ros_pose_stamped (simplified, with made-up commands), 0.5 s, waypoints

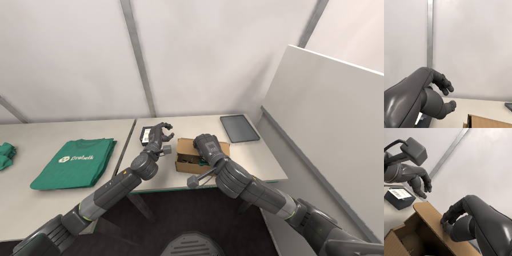R 415 -57 223, 57 16 -81, 78 22 59, 0, tips 16 46 122, 24 52 125, 6 50 124, -10 42 60, -22 40 54. L 531 62 212, 67 -53 -52, -73 -37 -57, 18, tips 15 -30 124, 23 -63 126, 7 -63 125, -10 -40 66, -21 -39 59. Base. Camera 79 -6 644, 73 -6 -68, -8 -100 0
right_pose: {position: {x: 0.4152, y: -0.0569, z: 0.2230}, orientation: {x: 0.575, y: 0.758, z: 0.246, w: 0.187}}
right_gripper: {position: 0.0000}
right_thumb: {thumb_x: 0.0158, thumb_y: 0.0456, thumb_z: 0.1215}
right_index: {index_x: 0.0242, index_y: 0.0518, index_z: 0.1251}
right_middle: {middle_x: 0.0060, middle_y: 0.0505, middle_z: 0.1244}
right_ring: {ring_x: -0.0101, ring_y: 0.0417, ring_z: 0.0597}
right_little: {little_x: -0.0218, little_y: 0.0402, little_z: 0.0540}
left_pose: {position: {x: 0.5312, y: 0.0625, z: 0.2120}, orientation: {x: -0.669, y: 0.560, z: -0.488, w: 0.015}}
left_gripper: {position: 0.0177}
left_thumb: {thumb_x: 0.0150, thumb_y: -0.0305, thumb_z: 0.1241}
left_index: {index_x: 0.0235, index_y: -0.0632, index_z: 0.1256}
left_middle: {middle_x: 0.0066, middle_y: -0.0632, middle_z: 0.1250}
left_ring: {ring_x: -0.0102, ring_y: -0.0400, ring_z: 0.0659}
left_little: {little_x: -0.0212, little_y: -0.0393, little_z: 0.0591}
base: {forward: 0.0000, left: 0.0000, turn_left: 0.000}

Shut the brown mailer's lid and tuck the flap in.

right_pose: {position: {x: 0.4156, y: -0.0569, z: 0.2231}, orientation: {x: 0.575, y: 0.757, z: 0.247, w: 0.188}}
right_thumb: {thumb_x: 0.0170, thumb_y: 0.0487, thumb_z: 0.1201}
right_index: {index_x: 0.0227, index_y: 0.0486, index_z: 0.1237}
right_middle: {middle_x: 0.0051, middle_y: 0.0482, middle_z: 0.1232}
right_ring: {ring_x: -0.0099, ring_y: 0.0410, ring_z: 0.0600}
right_little: {little_x: -0.0212, little_y: 0.0400, little_z: 0.0545}
left_pose: {position: {x: 0.5725, y: 0.0308, z: 0.1992}, orientation: {x: -0.459, y: 0.766, z: -0.450, w: 0.027}}
left_gripper: {position: 0.0176}
left_thumb: {thumb_x: 0.0150, thumb_y: -0.0309, thumb_z: 0.1241}
left_middle: {middle_x: 0.0065, middle_y: -0.0632, middle_z: 0.1250}
left_ring: {ring_x: -0.0102, ring_y: -0.0400, ring_z: 0.0660}
left_little: {little_x: -0.0208, little_y: -0.0394, little_z: 0.0592}
